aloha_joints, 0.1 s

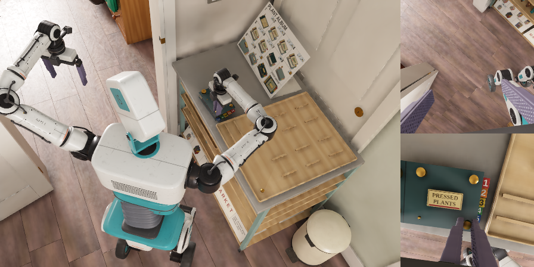R joints 91 35 -89 86 -89 91 97, 520 -180 56, 1 0 -100, -71 -70 -1, 15. L joints 10 134 5 98 135 -98 9, 322 432 313, 0 0 -100, 0 -100 0, 128. Torso joints 314. Base. Camera -485 -298 1476, 51 10 -85, 26 -97 4
[0.183, 2.332, 0.082, 1.708, 2.364, -1.715, 0.157, 1.00, 1.597, 0.611, -1.562, 1.501, -1.551, 1.590, 1.685, 0.11, 0.314, 0.000, 0.000, 0.000]

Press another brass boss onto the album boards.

[0.174, 2.335, 0.086, 1.702, 2.366, -1.715, 0.155, 1.00, 1.582, 0.608, -1.569, 1.496, -1.559, 1.575, 1.681, 0.00, 0.314, 0.000, 0.000, 0.000]
